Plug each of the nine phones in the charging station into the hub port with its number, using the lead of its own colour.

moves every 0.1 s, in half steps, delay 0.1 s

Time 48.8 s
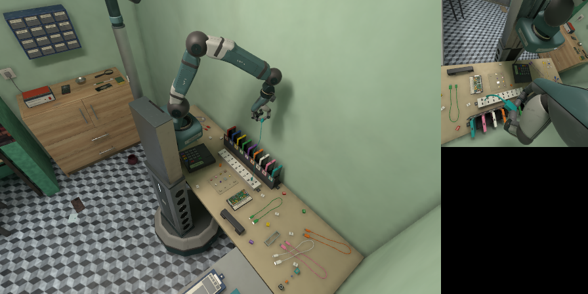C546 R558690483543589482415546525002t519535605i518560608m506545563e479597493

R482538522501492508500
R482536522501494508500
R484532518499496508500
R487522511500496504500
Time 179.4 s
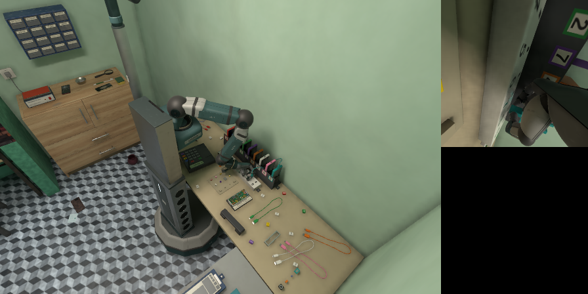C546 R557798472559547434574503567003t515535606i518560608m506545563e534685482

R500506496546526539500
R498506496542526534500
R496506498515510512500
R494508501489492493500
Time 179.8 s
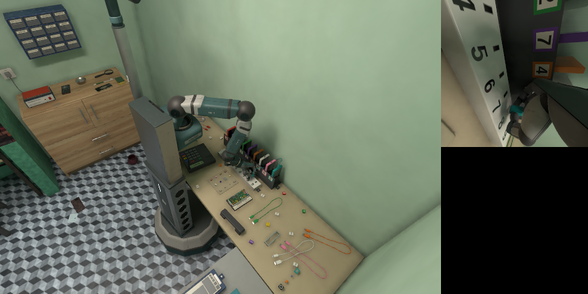C546 R557800472537573442583503556002t514535606i518560608m506545563e534672481

R494508501481486488500
R494508503483488488500
R494508501489494493500
hold
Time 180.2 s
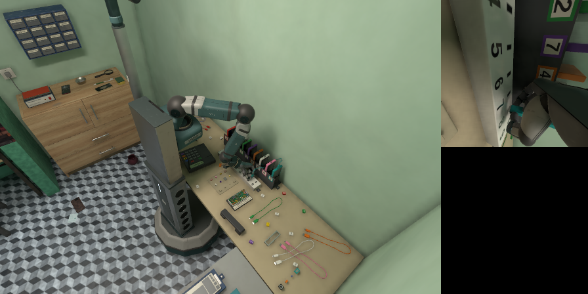C546 R557799472548561437578503562002t514535606i518560609m506545563e534677481

hold
hold
R494506501t504513494i503486493
R492506499t500499500i500499500
Rt500498500i500502500
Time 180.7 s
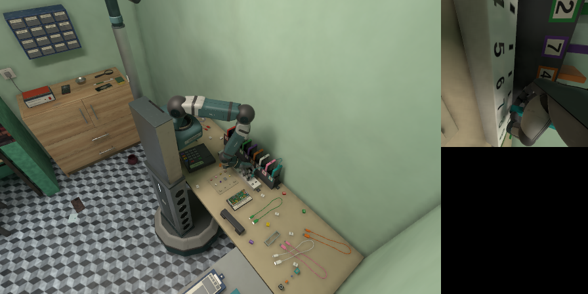C546 R557799472548561437578503563002t514535606i518561609m506545563e534678482

R496504498t499495500i498503499
R500488498t500495501i499503499
R502474498t500497500
R504468498i500502500
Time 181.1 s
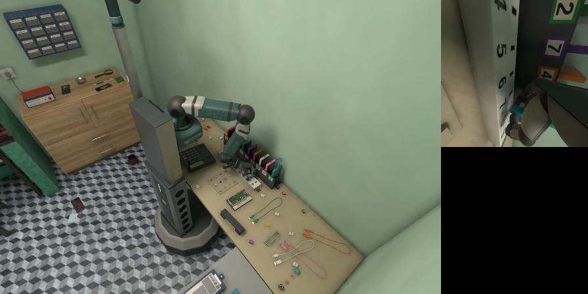C546 R556799472548561437578504562008t514531606i517564609m506545563e534677481

R504470496i500501500
R502482496t502499501m500499505
Rm500498509
R500500500500500500500t503499501i500499500m500499511
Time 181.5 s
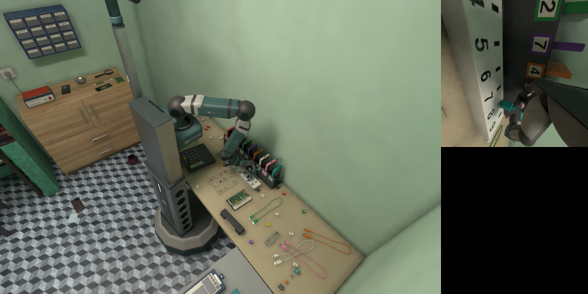C546 R557793471548561437578504562010t514530606i517566608m506544564e534671481

Rt502499500i500499499m500501511
Rm500502508
Rm500502505
Rm499501503
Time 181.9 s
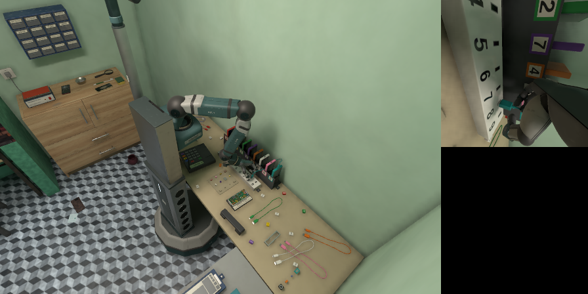C546 R557793471548561437578504562010t517529606i517565608m506544578e534671481

Rm499501503
R504500500t501505500i501495500m500499497
R512498499m500499495
R514496499t500504500
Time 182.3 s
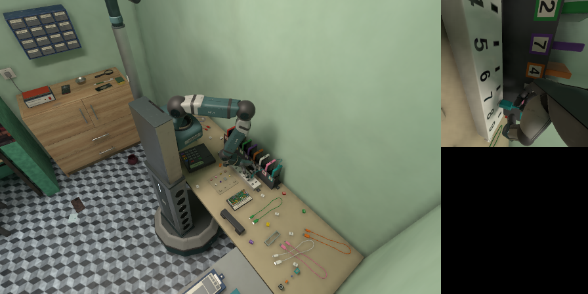C546 R557793471548561437578504562010t517530606i518564608m506544579e534671481

Rt500502500i500495500m500500498
Ri500495500
Rt500497500i500495500
R500502500t500496500i501495500
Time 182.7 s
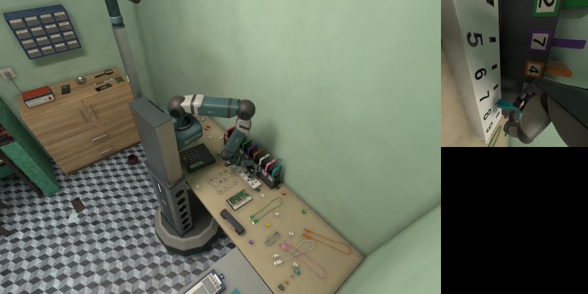C546 R558793471548561437578504562001t518534606i518558608m506543574e534670481

R498506500i501495500
R496508500i501495499
R494510501i501495499
R494512501498498498500i500495499
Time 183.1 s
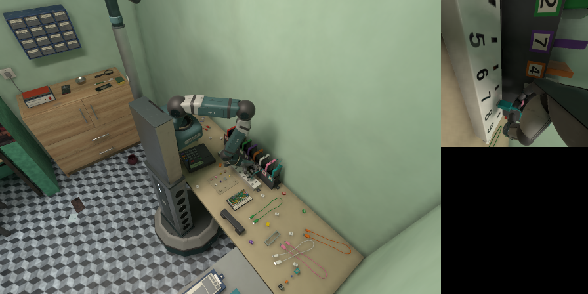C546 R558793471548561437578503562003t518531606i519553608m506543574e534671481

R492514503491494493500
Ri500499500
R492512501502502504500t500507498i501495497m500500499
R490512497511508513500t502515493i503487491m500500497
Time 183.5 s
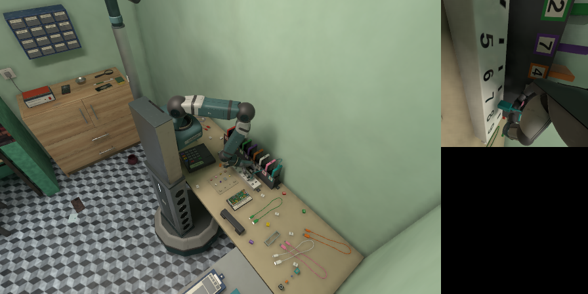C546 R558794471552556436577503564002t518530606i519551608m506543574e534675481

R489514495516510516500t503523487i505481484m500500497
R491514495509508511500t503520488i505479483m500500497
R494514497498500502500m500500497
R494516499492496497500t502518489m500500497
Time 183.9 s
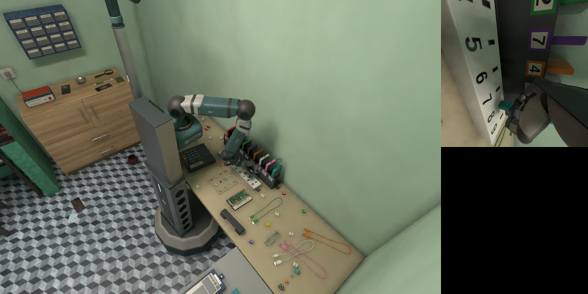C546 R558794471544565438580503560000t519540603i520548605m506543570e533671480

R494518501492494497500t503519488i505480485m500500497
R492518503494496499500i505480484m500500497
R492518501m500500497
Rt503520487i505480484m500500497
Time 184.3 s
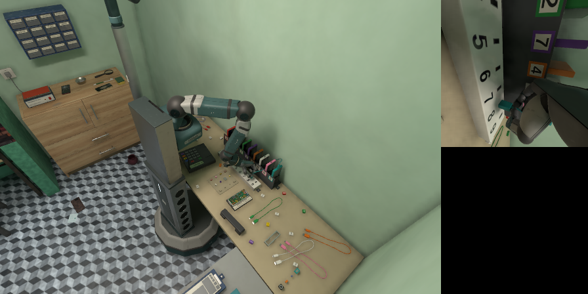C546 R558794471548561437579502562000t518540604i520548605m506543567e534672481

hold
Rm500501498
R494516499t503518489i504483487m500501500
R494514499t501507496i501496495m500501503
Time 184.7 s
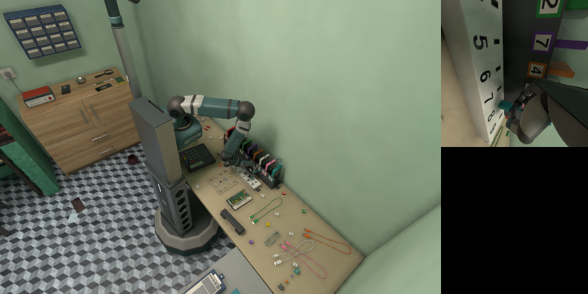C546 R558794471548561437579503562000t518540604i520548605m506544563e534672481

R494510499t500494501i498512501m500499509
R494508499t500490503i498518502m500500506
R496504498t500488504i497519503m500500508
R498502500t500492502i497518503m500500504
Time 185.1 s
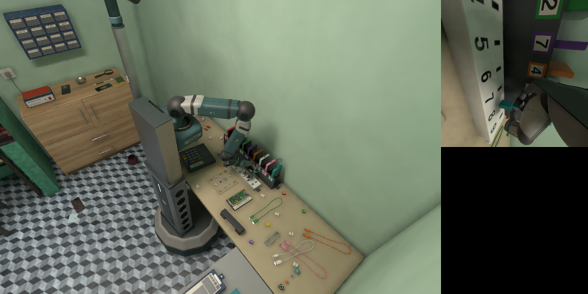C546 R557794471547562437578503562003t518533606i519558605m507544570e534672481

R502500498t500497500i498509502m499500505
R502498496i500503501m499500504
R502496500i500501501
R500494502
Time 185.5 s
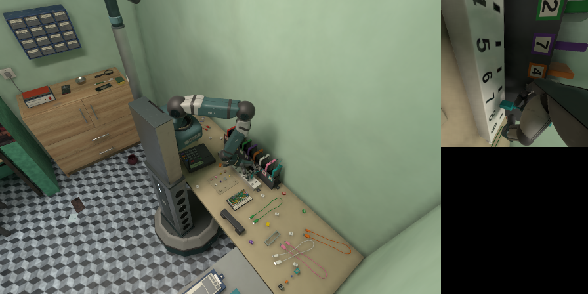C546 R557794471547561437578504562012t518528607i517568608m506543576e534672481

R496492504500498500500
R491490507i499500500
R489490507m501500500
R488492505i500499499m501500498
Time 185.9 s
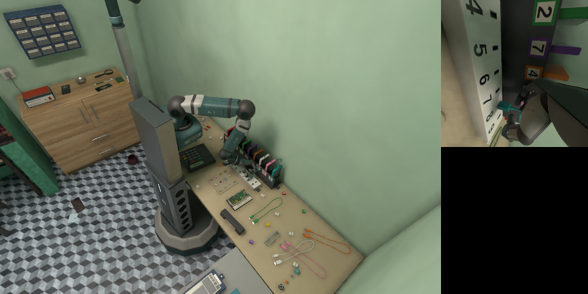C546 R556792473548561437577504563012t518528606i517568608m506543577e534671482

R492494503i500498499
Rm500500498
hold
hold
hold
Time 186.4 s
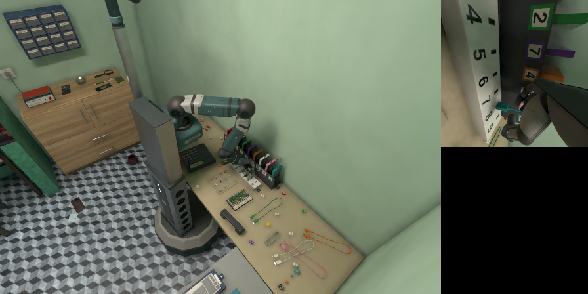C546 R554791473548561438577503563012t518528606i517566608m506543575e534670482

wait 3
R493470509500498500500
R484438516502498502500
R472428517513504513500
R463432516525514526500
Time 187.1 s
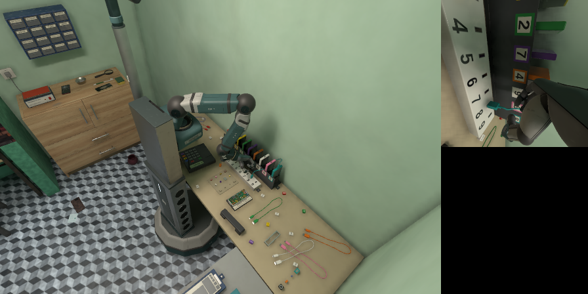C546 R552783475547564439577504564012t518528606i517566608m506543574e533663484

R459444510532522537500
R454458507535530543500
R454464507535536545500
R454464507533540545500
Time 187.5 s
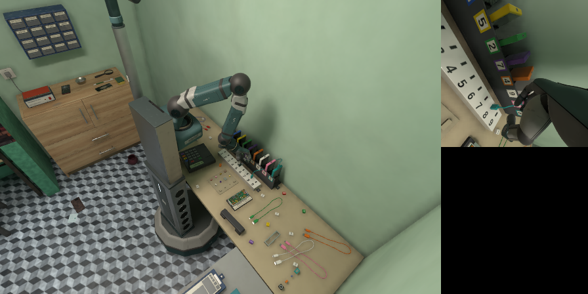C546 R541773478517586452585511551012t518528606i517566608m506543574e525638485

R454464503531542547500
R453466495527546543500
R460474462517546532500
R467486433510542519500
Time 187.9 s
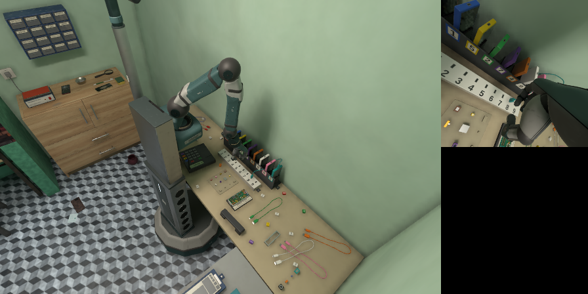C546 R530765479477593472592531526012t518528606i517566608m506543574e512620484

R477496430505534508500
R486500443502522502500
R492500467500510502500
hold
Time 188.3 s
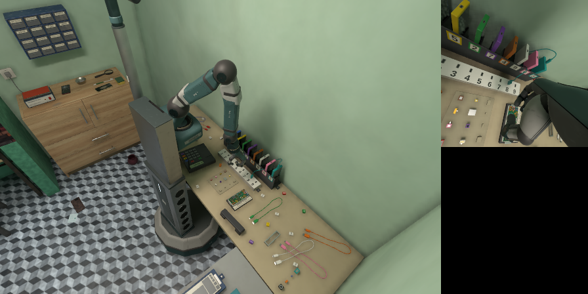C546 R525764466466592482593536507012t518528606i517566608m506543574e507617474

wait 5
R500500498
hold
hold
hold
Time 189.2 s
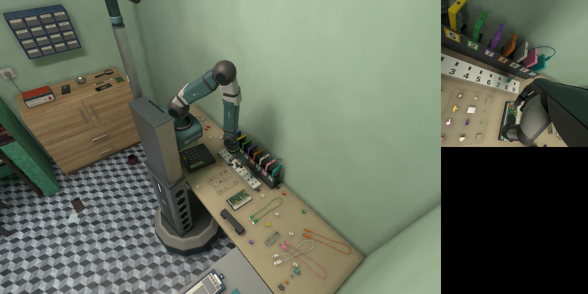C546 R525764466466592482593536507012t518528606i517566608m506543574e507617473

B499500502
B498500507
B496500515
B493500524
B490500531
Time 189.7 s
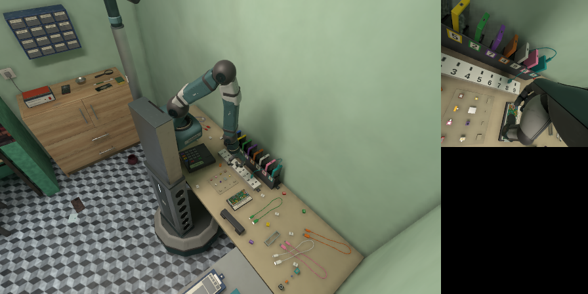C546 R524764467466592481593536509012t518528606i517566608m506543574e506617474

B488500539
R500500500 B486499546
R500500502 B484499552
B482499557
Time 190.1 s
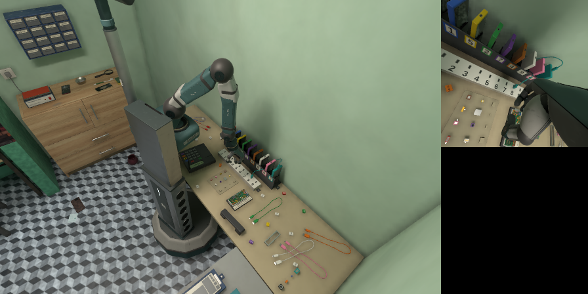C546 R522764473469592477591536519012t518528606i517566608m506543574e503617478

B480499562
B478499568
B477498572
B477498577
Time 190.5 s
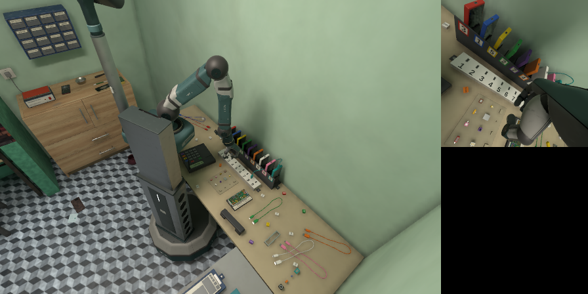C546 R517764483473592472586536536012t518528606i517566608m506543574e498617484

B476498578
R500500502 B475498579
B474498582
B474498583
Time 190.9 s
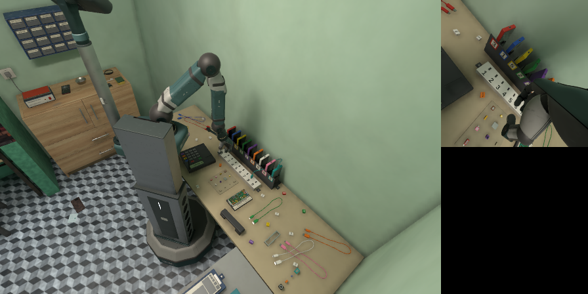C546 R508764493481592466575536555012t518528606i517566608m506543574e489617490

B474498582
B474498581
R500500500 B475498579
B476498576
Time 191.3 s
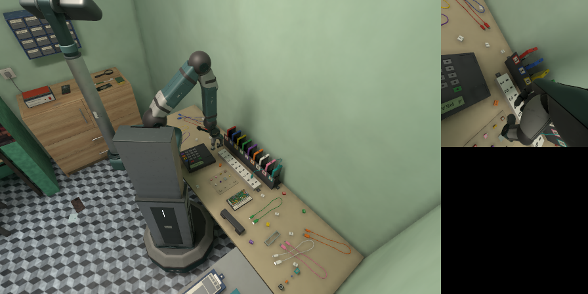C546 R496764502490592463559536573012t518528606i517566608m506543574e479617493

B477498574
B478498570
B480498565
B482498559
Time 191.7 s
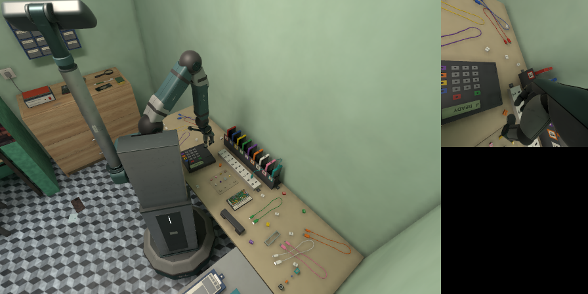C546 R483764507500592461539536585012t518528606i517566608m506543574e467617494

B483499553
B485499547
B487499541
R500500500 B489499534
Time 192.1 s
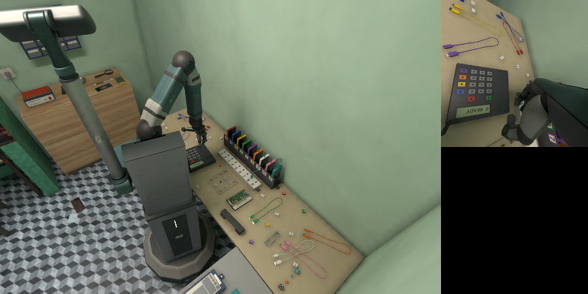C546 R475764508505592462526536590012t518528606i517566608m506543574e462617494

B492499527
R502500500 B495499520
B497499512
B498499504
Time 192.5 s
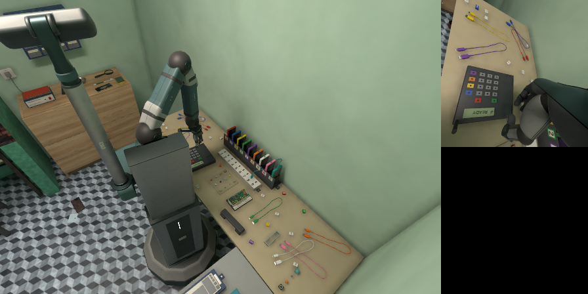C546 R470764508508592462518536592012t518528606i517566608m506543574e458617493

B497499496
B495499488
B491499480
B487500472
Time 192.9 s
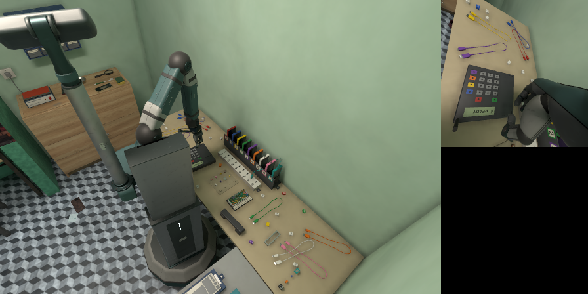C546 R471764507508592462519536591012t518528606i517566608m506543574e459617491

R502500498 B484500463
B481500456
B477500450
B474501442
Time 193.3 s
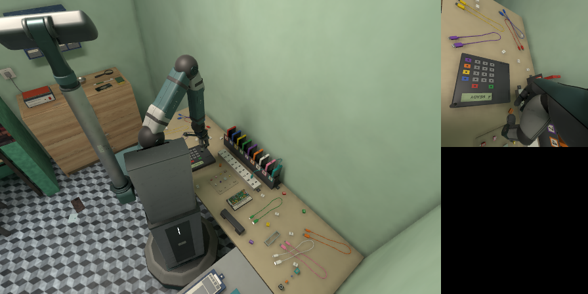C546 R481764496505592462527536589012t518528606i517566608m506543574e468617482

B472501434
B470502430
R500500500 B467502425
B465503421
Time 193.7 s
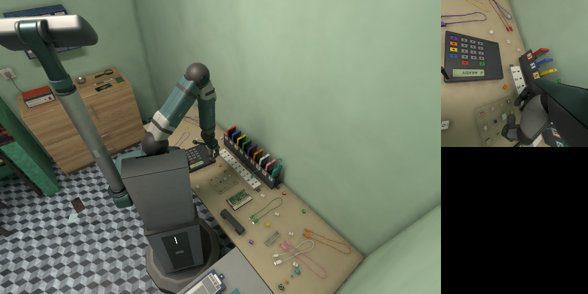C546 R499764473497592461544536582012t518528606i517566608m506543574e484617458

B463503417
R500498498500502500500 B462504415
B461504415
R500500500 B460504414
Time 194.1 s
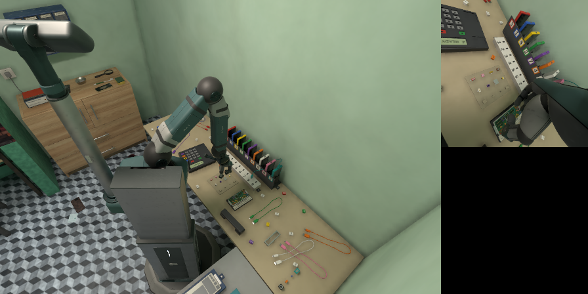C546 R513764440488592463563536569012t518528606i517566608m506543574e496617429

B459504414
B460504414
B460504416
B460504418
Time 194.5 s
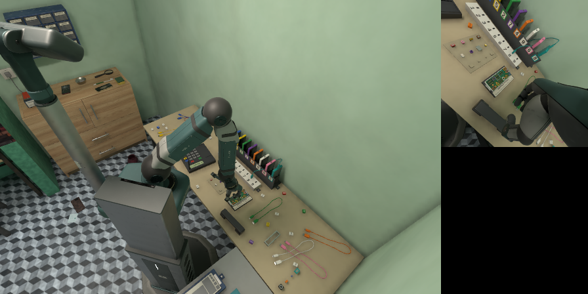C546 R520764406479592467577536553012t518528606i517566608m506543574e500617404

B461504420
B462504422
B464504427
B466504432
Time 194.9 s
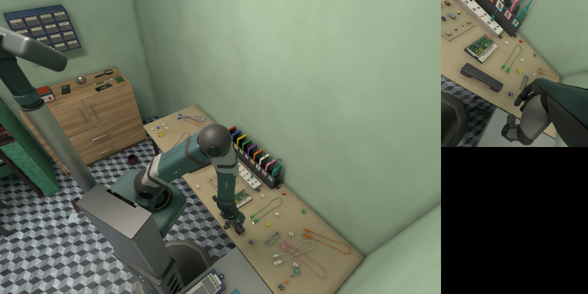C546 R517764369472592473588536532012t518528606i517566608m506543574e498617371

B468503436
B469503441
B472503445
B475503450
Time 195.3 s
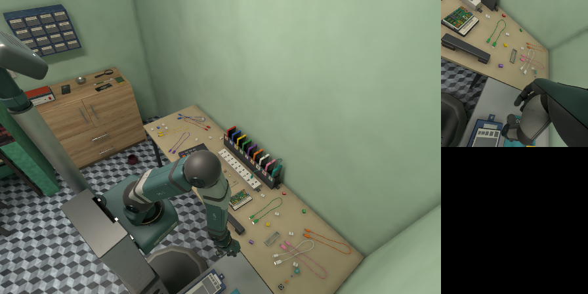C546 R508764339467592480592536513012t518528606i517566608m506543574e490617345

R500500502 B478502456
B481502464
B484502469
B488502475
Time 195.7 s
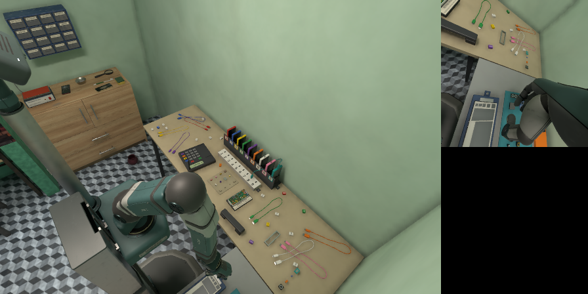C546 R498764320465592485593536500012t518528606i517566608m506543574e481617328

B491502482
R502500502500498500500 B495502489
R500500502 B498502494
B501502491
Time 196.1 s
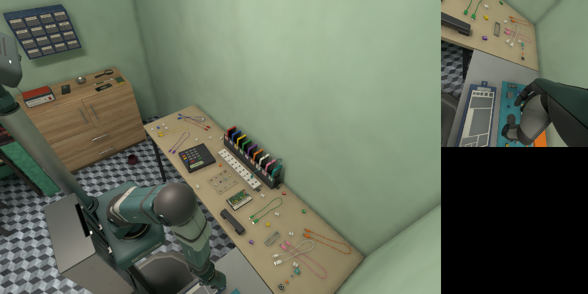C546 R494764312464592486593536495012t518528606i517566608m506543574e477617322

B503501479
B505501464
R500500498 B506501451
B508501442
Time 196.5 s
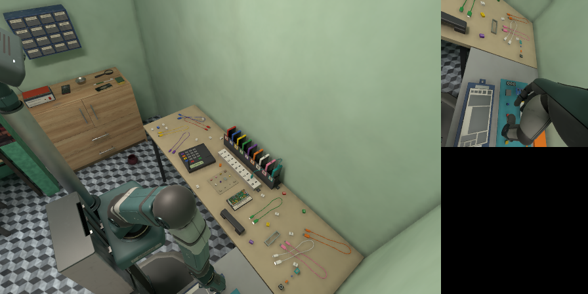C546 R493764309463592488593536491012t518528606i517566608m506543574e476617319

B509501434
B510501426
B511501421
R500500498 B511501420
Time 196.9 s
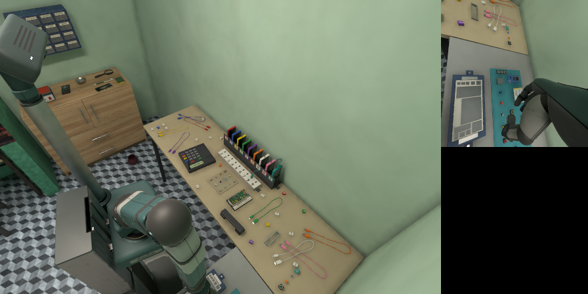C546 R489764296462592495590536474012t518528606i517566608m506543574e474617309

B511501420
B511501423
B510501429
B509501436
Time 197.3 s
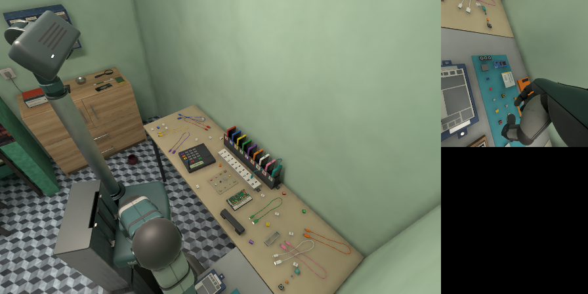C546 R481764282461592503582536455012t518528606i517566608m506543574e470617298

B508501447
B506501460
B504501473
R500500502
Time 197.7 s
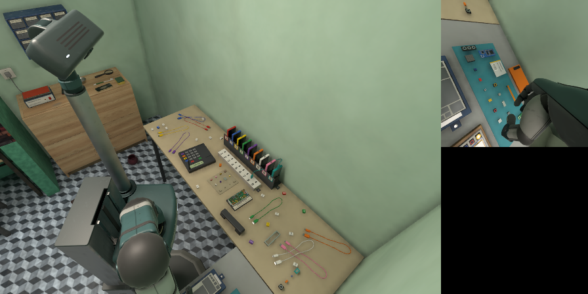C546 R473764273462592510573536442012t518528606i517566608m506543574e464617291

hold
hold
hold
hold
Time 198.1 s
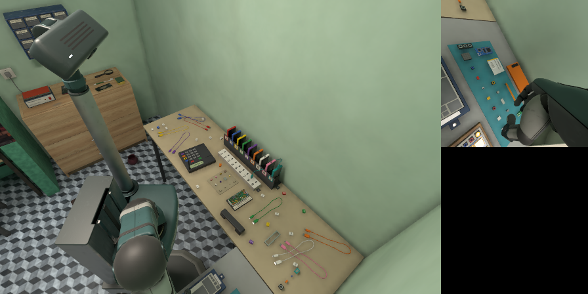C546 R472764273463592510572536441012t518528606i517566608m506543574e464617290

hold
hold
R523508508498502496500t499496500i499504500 B500500500
R550518513495504490500
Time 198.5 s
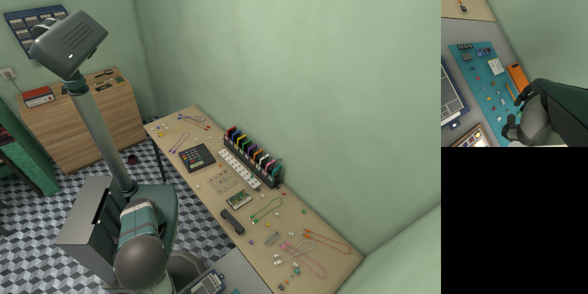C546 R473764273463592510572535441012t518528606i517566608m506543574e466618290

R577526520494506485500
R591532525496508480500i500501500
R600534530497510476500t500499500
R602536532497510474500
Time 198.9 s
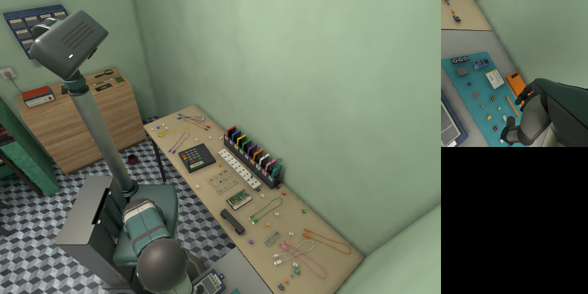C546 R488770276473596508573526437017t517524606i517570608m506543574e476623291

R601536542499510474500
R596536552503510472500
R589534563505508471500
R584534572507504473500
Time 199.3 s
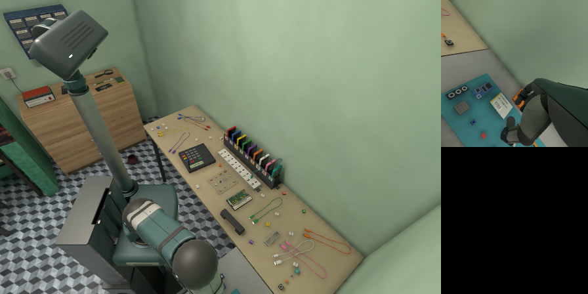C546 R509778284492599509572512431018t517524606i517570608m506543574e491634295

R580534576509504473500
R581534578511504473500
R581532578513502472500
R579530578513502474500
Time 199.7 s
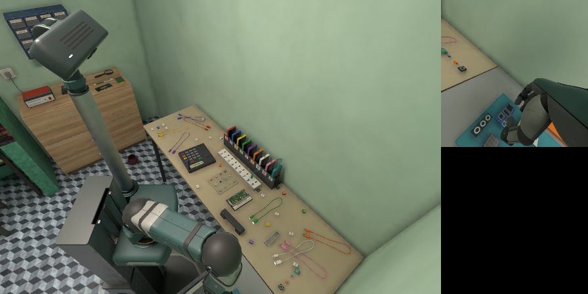C546 R528785299512598515571502429018t517524606i517570608m506543574e506645305

R577528580516500478500
R577528580516498480500
R577526580516496480500
R575524581516496482500
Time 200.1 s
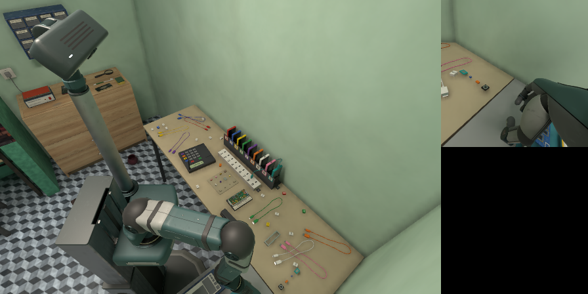C546 R545791316528593526571498429018t517524606i517570608m506543574e515656318

R575524581518498484500
R575524579518498484500
R568522573516498484500
R561520564517500486500
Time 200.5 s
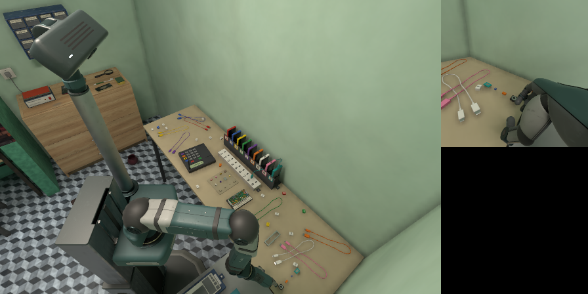C546 R565797335539583539572498430018t517524606i517570608m506543574e521668334

R545514548513500491500
R529508531510500495500
R516504516
R509502507502500498500
